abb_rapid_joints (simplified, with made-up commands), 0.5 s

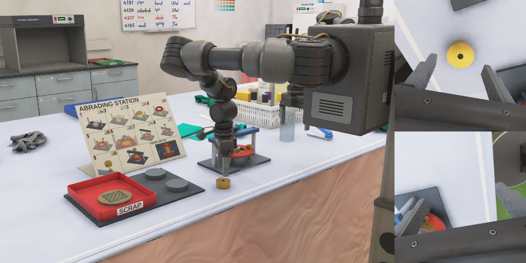R joints 103 27 -114 128 -68 -2 102, 409 -192 172, 0 0 -100, -100 7 0, 110. L joints 93 19 -122 109 -60 -7 53, 453 163 69, 0 1 -100, 83 -55 0, 74. Torso joints 790. Base. Camera -500 1137 596, 72 -64 -28, -67 -74 -2
T_ROB_R: MoveAbsJ [103.4,27.5,-114.4,128.3,-68.5,-1.5,101.9], v10, fine, tool0;
T_ROB_R: g_MoveTo 110.0;
T_ROB_L: MoveAbsJ [92.5,19.4,-122.2,109.0,-59.7,-7.5,53.2], v10, fine, tool0;
T_ROB_L: g_MoveTo 73.7;
Set_torso [790.4];
Set_base [0.0,0.0,0.0];

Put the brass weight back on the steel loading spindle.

T_ROB_R: MoveAbsJ [103.4,27.5,-114.4,128.4,-68.5,-1.6,102.0], v10, fine, tool0;
T_ROB_L: MoveAbsJ [86.1,18.7,-123.7,102.9,-56.3,-11.0,48.2], v150, fine, tool0;
